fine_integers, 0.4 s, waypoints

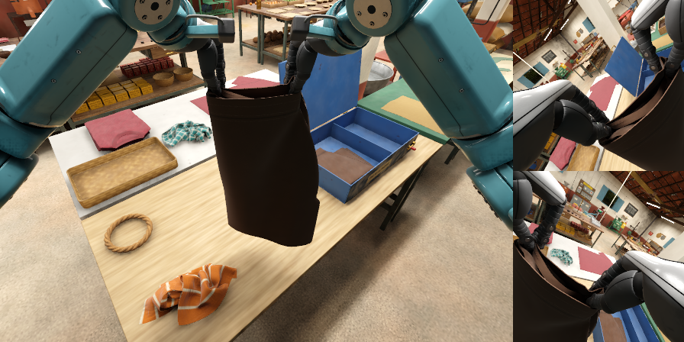R 547 -64 616, 17 21 -96, 96 17 20, 0, tips 15 37 125, 21 50 125, 6 50 126. L 547 74 620, 20 -10 -97, -97 13 -21, 0, tips 16 -36 124, 21 -49 125, 3 -47 122. Base. Head 0 42. Camera 99 2 814, 74 0 -67, 0 -100 0
54687,-6361,61634,-19817,-24002,-4219,0,1452,3747,12532,2149,4972,12545,569,5050,12562,54655,7409,62034,-19887,22977,-3154,0,1636,-3610,12441,2145,-4908,12526,276,-4677,12246,0,0,0,4,7347

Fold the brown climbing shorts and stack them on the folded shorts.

54762,-6658,61686,-19850,-23988,-4206,0,2131,8210,9983,1756,2084,10811,481,3633,11713,54731,7338,62029,-19871,23041,-3131,0,2148,-7795,10100,1722,-2039,10837,537,-3910,11839,1108,-3170,237,3,7376
